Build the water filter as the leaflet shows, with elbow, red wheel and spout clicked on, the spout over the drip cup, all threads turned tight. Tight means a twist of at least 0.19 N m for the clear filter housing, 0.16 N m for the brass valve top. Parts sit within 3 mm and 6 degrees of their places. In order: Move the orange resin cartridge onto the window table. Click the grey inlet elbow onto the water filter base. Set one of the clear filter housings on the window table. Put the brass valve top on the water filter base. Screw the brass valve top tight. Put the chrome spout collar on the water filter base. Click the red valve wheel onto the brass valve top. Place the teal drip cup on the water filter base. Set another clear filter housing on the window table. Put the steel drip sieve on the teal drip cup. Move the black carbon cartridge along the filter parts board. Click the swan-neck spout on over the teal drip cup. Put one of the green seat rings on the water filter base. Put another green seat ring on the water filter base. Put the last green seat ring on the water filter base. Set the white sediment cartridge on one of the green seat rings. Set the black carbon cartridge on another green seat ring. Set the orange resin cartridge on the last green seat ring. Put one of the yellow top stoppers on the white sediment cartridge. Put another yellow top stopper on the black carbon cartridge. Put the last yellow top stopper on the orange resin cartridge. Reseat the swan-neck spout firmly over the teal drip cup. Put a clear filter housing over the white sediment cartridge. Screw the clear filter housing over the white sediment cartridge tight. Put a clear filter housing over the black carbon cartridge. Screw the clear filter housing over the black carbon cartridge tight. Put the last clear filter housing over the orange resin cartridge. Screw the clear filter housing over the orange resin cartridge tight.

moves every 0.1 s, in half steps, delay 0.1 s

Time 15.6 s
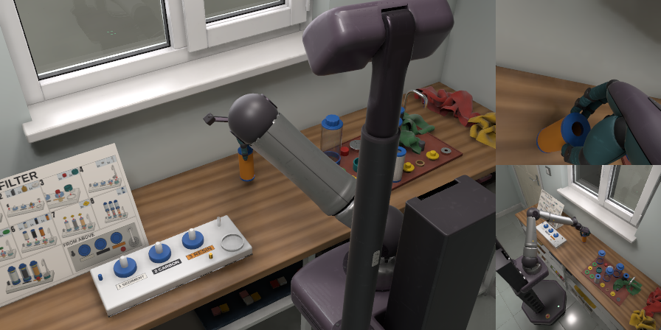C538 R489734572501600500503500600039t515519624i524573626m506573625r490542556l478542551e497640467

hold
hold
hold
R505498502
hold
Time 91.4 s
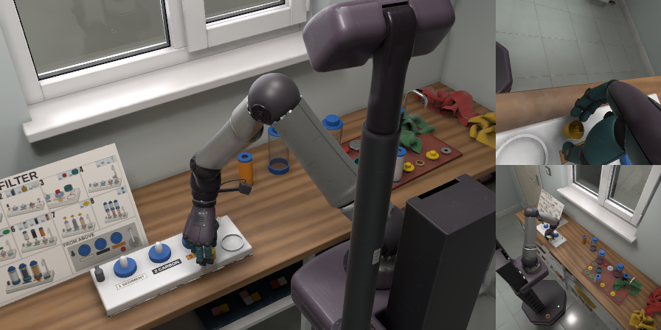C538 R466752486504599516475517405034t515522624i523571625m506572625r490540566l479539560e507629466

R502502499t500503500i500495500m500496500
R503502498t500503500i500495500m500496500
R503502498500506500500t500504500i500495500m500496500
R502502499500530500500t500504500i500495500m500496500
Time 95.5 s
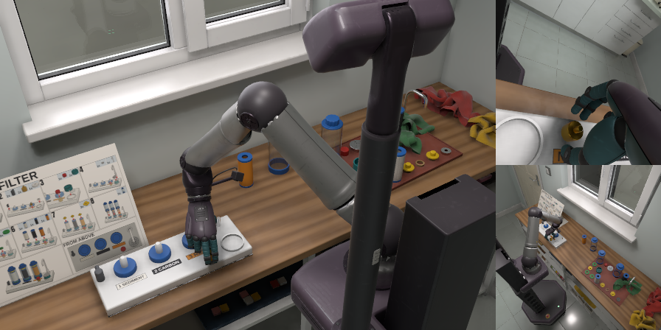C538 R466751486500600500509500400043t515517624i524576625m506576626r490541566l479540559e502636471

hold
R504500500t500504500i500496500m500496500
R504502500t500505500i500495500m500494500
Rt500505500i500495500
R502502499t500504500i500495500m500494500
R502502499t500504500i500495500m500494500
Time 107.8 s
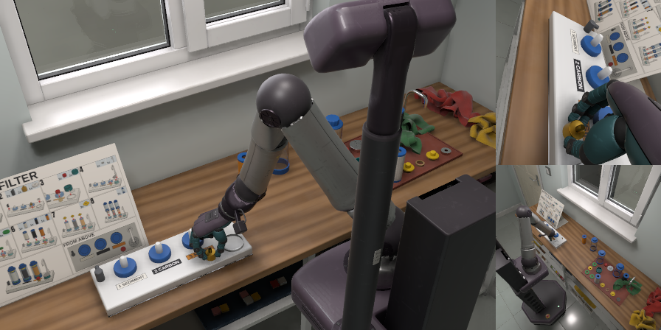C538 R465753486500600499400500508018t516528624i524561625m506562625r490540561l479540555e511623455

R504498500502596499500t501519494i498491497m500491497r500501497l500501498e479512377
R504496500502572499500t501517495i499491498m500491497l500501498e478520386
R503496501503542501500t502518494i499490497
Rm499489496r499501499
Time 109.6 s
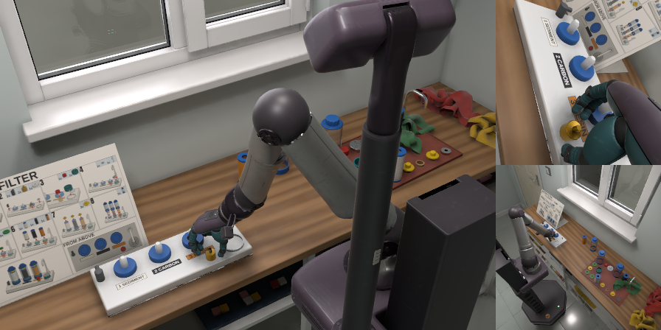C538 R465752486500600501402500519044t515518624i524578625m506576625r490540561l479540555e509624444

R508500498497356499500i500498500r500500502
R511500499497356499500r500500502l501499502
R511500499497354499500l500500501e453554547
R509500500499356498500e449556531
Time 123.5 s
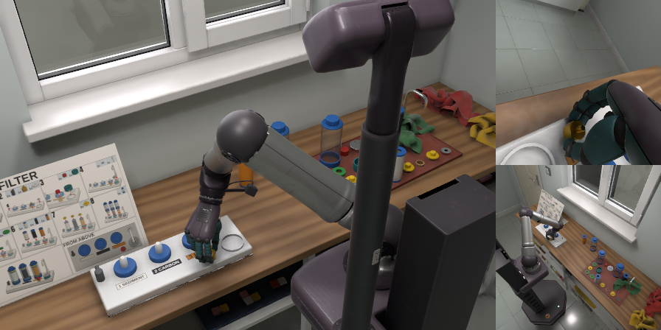C538 R465753486501600500458500409023t515526624i524564625m506563626r490541566l478539559e492641453

R503498501501612502500t500504500i500496500
R502498499501624502500t500501500i500501500e534458454
R502498499500626500500t501511497i499495498m500493498r500500499l501500499
R503498501500610500500t503524491i498489496m499488495r500500497l501500498
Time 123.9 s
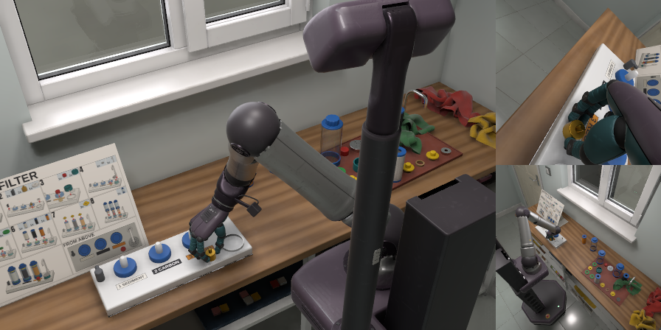C538 R465753486500600500412500453022t514527624i524563625m506565625r490541566l478539559e497634449

R504498500500586500500t505534486i497483494m499484493l501500497
R504496500500552500500r500500497e515486466
Rt504529489i497485495m500486494r500500497l500500498
Rt503521493i498488496m500489496l500500498
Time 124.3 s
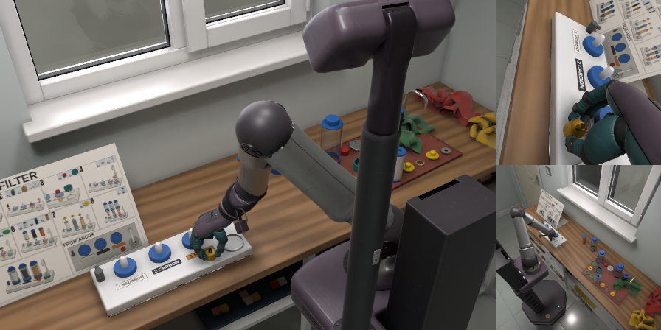C538 R465753486500600499400500499017t515531624i524562625m506563624r490541563l479540556e502629442

Rr500500497l500501498
Rt503522492r500500497l501501498
Rl500501498
R502496499502512499500r500501497l500501498
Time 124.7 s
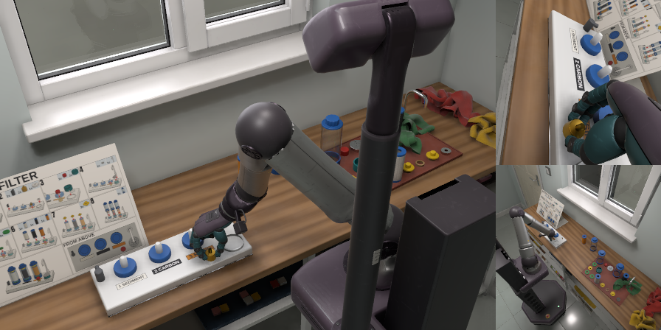C538 R465753486500600499400500500018t515530624i524562625m506564625r490540559l479540554e502629441

R502496499502536499500
R502496499500554500500
R502496499500560500500r499501499l500501499
R503496501500550500500
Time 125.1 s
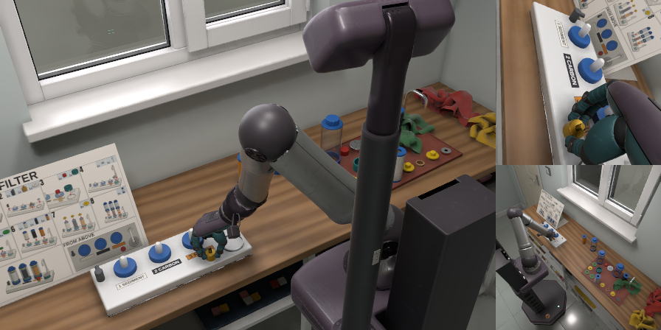C538 R465753486500600499403500525017t514530624i524562625m506564625r490542557l478542552e504628436

R503496501t505524491i497487495m499487495r499501499
Rt506527489i497486495m499486494r500501499
Rt507530487i497484494m499484493
Rt507532486
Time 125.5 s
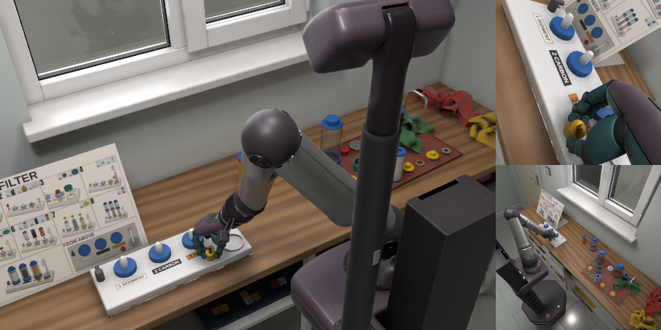C538 R465753486500600499407500537017t513530624i524561625m506564625r490543556l478542551e504628433

hold
R503496501500506500500t508532486m500484492
R501496502500524500500
R501496502502546499500
R503496501502558499500
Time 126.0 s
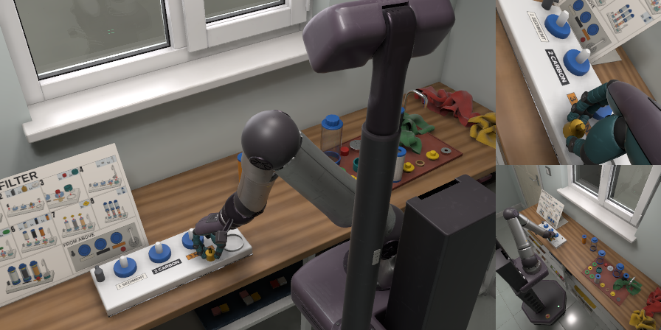C538 R465753486500600499410500544017t513530624i525561625m507564625r490543556l478542551e504628432

R503496501500558500500
R504496503500542500500
R504496503t512532486i495484493m498483492
hold
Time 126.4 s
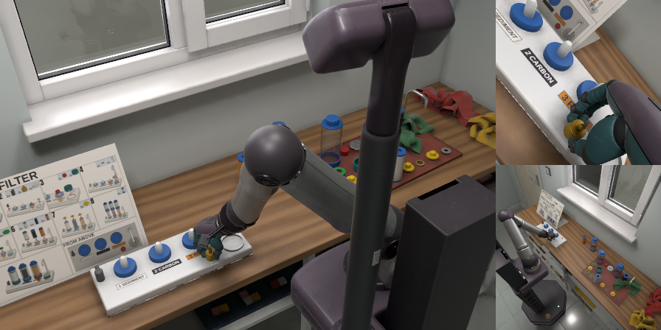C538 R465753486499600500427500568016t510531623i526560625m508564625r490543556l478542551e505629423

hold
Rt514532485
hold
Rt508517495i498492497m499491497
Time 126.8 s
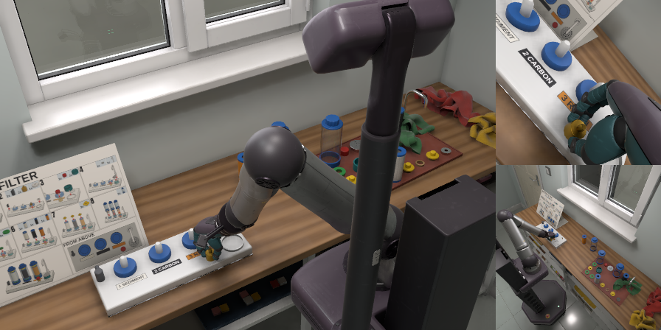C538 R465753486499600500428500569016t511531623i524560625m507564625r490543556l478542551e505630422

R505494504t499500500i500499500m500499500e501500497
Rt499498500i500502500m500502500e502500495
R504492503t500496500i500504500m500504500
R503492501500486500500t501491500i500510500m500511500r500499502l500499501e502498503
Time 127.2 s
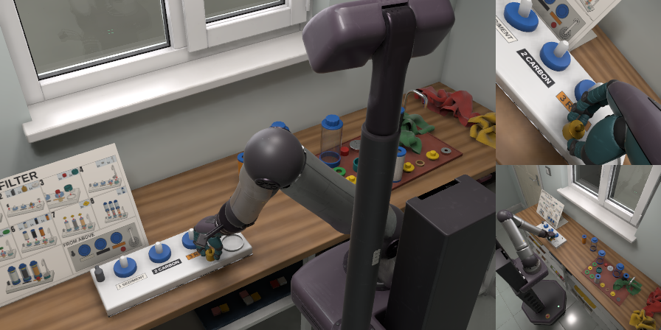C538 R465753486500600500429500570023t510527624i525564625m507566625r490543556l478542551e506630421

R502492499500460500500t504488500i500514500m500511500r500497503l501498505
R502496499500426500500t504491500i499512500m500507500r500498506l500499503
R503498498499398498500t503497500i499505500l501498505e481498581
R503498498499380498500r500500503l500499504e478500604
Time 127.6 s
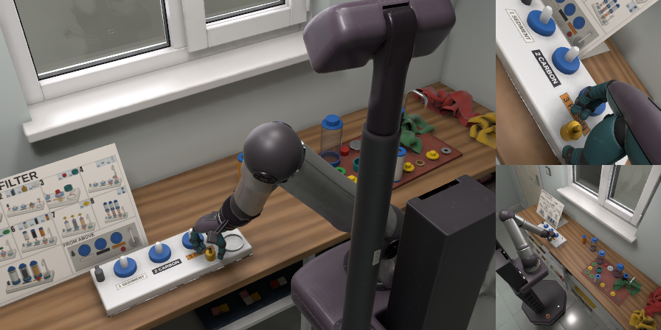C538 R465752486500600501412500548044t514517624i525577625m507576625r490540561l478541555e505629425

R503498498498372501500r500500502
R506498499498380501500r500500502
R508500498497400499500t501500500r500500502l501500501
R508500498497430499500r500500502l501500501
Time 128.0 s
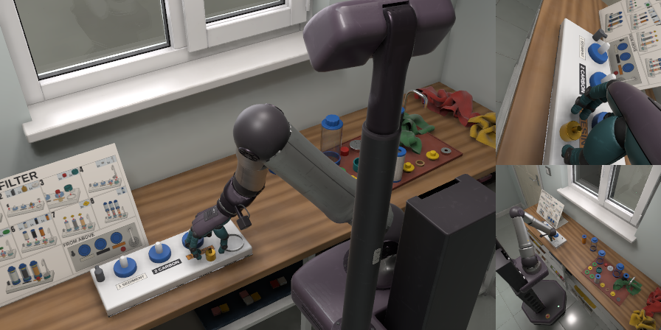C538 R465752486500600501402500479043t514518624i524576625m507576625r490540564l478539558e501630441

R506498499497462499500r500500502
R504498500498484501500
hold
hold
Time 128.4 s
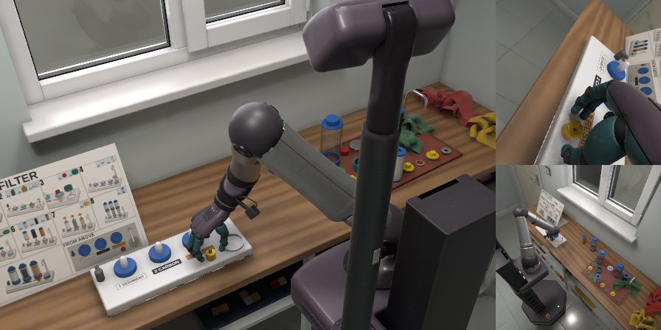C538 R466752486500600500410500457043t515518624i524576625m507576625r490540566l479539559e498633447

R502500499
Rt500505500i500495500m500495500
hold
R502500499i500495500m500495500
R502502499t500503500i499495500m500495500
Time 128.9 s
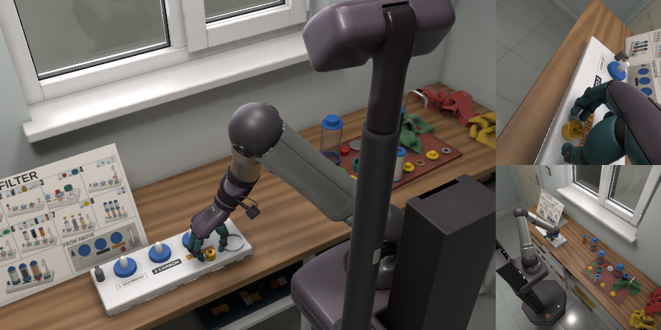C538 R466752486500600500410500457037t515521624i524572625m507572625r490540566l479539559e498633447

Rt500503500i500495500m500495500
R502502499t500503500i500495500m500495500
R502502499t500503500i500495500m500495500
Rt500503500i500495500m500495500
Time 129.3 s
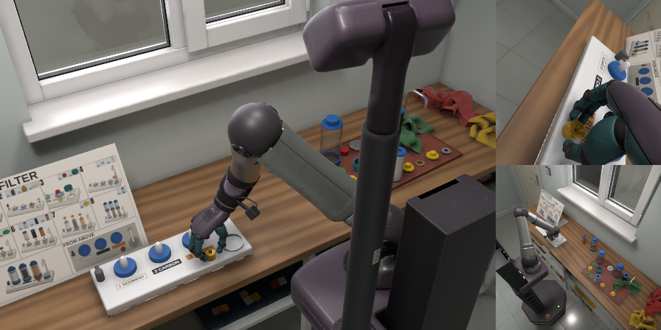C538 R465752486500600500410500457027t515524624i524567625m507567625r490540566l479539559e498633447

R503502501500504500500t500504500i500495500m499500500e496506493
R504502500500520500500t500504500i500497500m500501499e501500486
R504500500500542500500t500504499i499497499m500496498
R502498499500566500500t501516496i498491497m500488496r500500498l500500498
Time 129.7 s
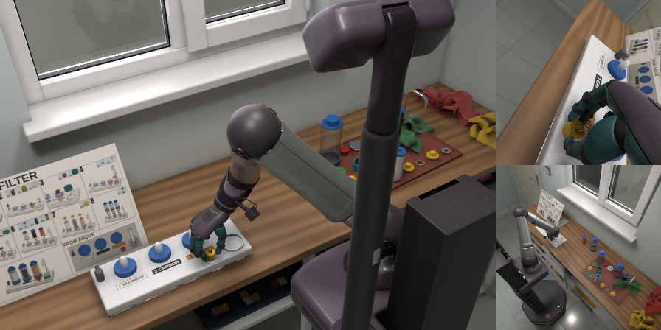C538 R465753486500600500409500460022t515527624i524563626m506566626r490540566l479539559e498634446

R502498499500582500500t502523492i498487495m499485494r500500497e524478452
R503498501500578500500m499486495l501500497
R504498503503564501500t506525491i497489496m499486494r500500497
R504496503503540501500t509528489i497488495m499484493r500500497l501500498
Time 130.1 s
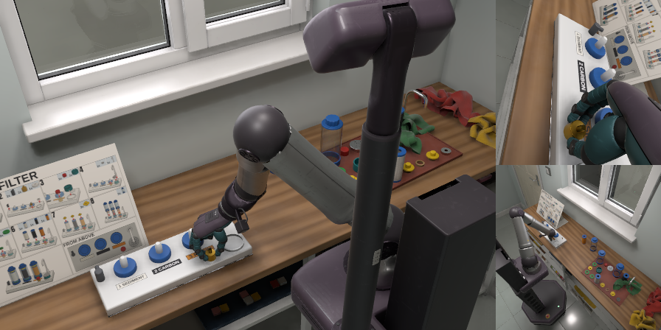C538 R465753485500600499400500505017t510530623i525559624m506564625r490540563l479539557e502630438

Rt512531487i496487495m499481492l500500498
R503496505500508500500r500500497l500500498
Rt515530487m499481491l500500498
R503498505i497485494r500501497l500501498
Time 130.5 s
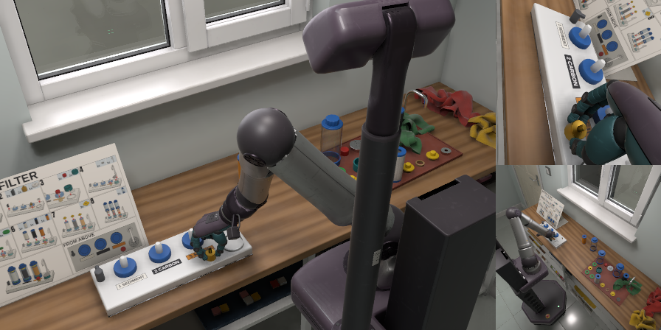C538 R465753485500600500401500517016t508530623i524560625m507564626r490540560l479540555e503629436

hold
R502498503502514499500t515531487l500501498
R502498503502536499500
R502496503502554499500t516531487m497481491r499501499l500501499
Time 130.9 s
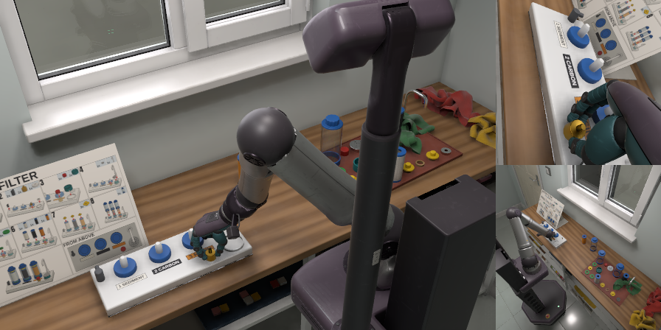C538 R465753486500600499402500519016t510530623i525560625m508564625r490541558l479541552e503629436

R502496503500560500500
R504496503500550500500
R504498503500532500500t518531486i495484493r500501499
Rt512531486i496486494l500500499
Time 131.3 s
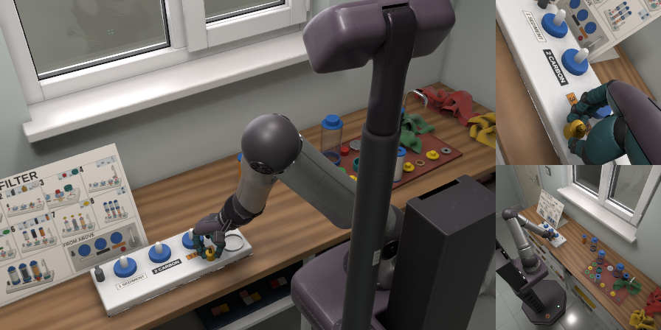C538 R465753485500600499412500547016t515530624i525558624m507564625r490541557l478542551e505629429

hold
hold
R506496506t506523491i497490496m499485493r500501500
R507494505t493496502i500499500m500496499r500501500
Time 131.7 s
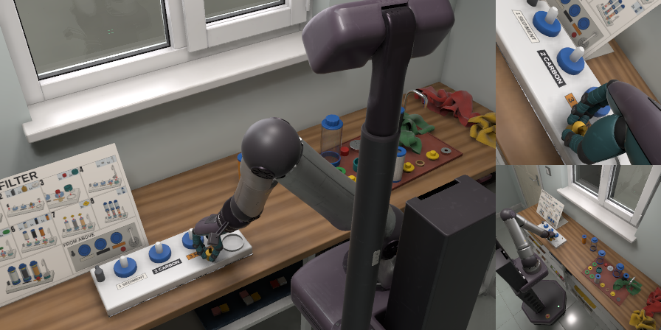C538 R464753486499600499415500553000t529549617i523555623m506561624r490542556l478542551e505629427

Rt491480507i501505501m501505501r500499500
Rt491478507i501507501m500507501r500499500
Rt490477506i501508500m500508500
Rt488468505i500515501m500512500r500499504l501499503
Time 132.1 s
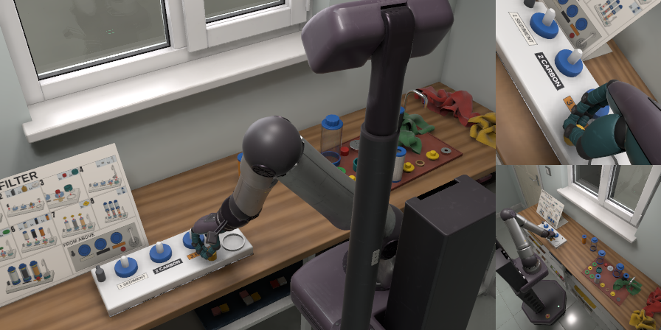C538 R464752486499600499416500554003t528544619i524559624m507564625r490542556l478542551e505628428

Rt486475502i500514501m500509500l500499503
Rt492487500r500499507l501498506
Rt498500500l500500504
Rt501506500r500500504l500500502
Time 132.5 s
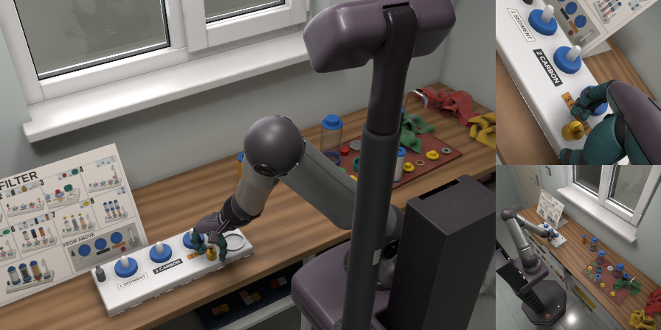C538 R465753486500600499416500554048t514511624i524574625m506576625r490541560l478540554e505628428

R501500497r500500502l500500502
Rt501503500r500500502
hold
Rl500500502
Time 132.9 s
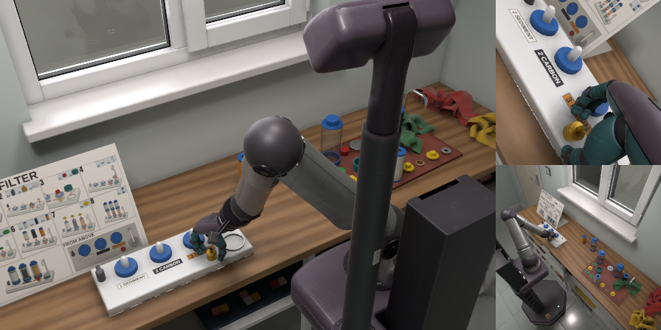C538 R465753486500600500415500553043t514517624i524575625m506576625r490540565l478540558e505628427

R502498499r500500501
Rl501500501
hold
R502488499t500501500
R503470501
R503444501
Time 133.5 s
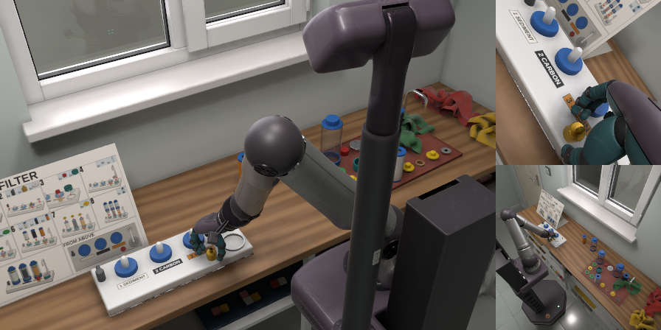C538 R465752486500600500415500553042t515518624i524575625m506576625r490540566l479540559e506628427

R504422500
R511414503
R522422511500502500500
R541438525500506500500
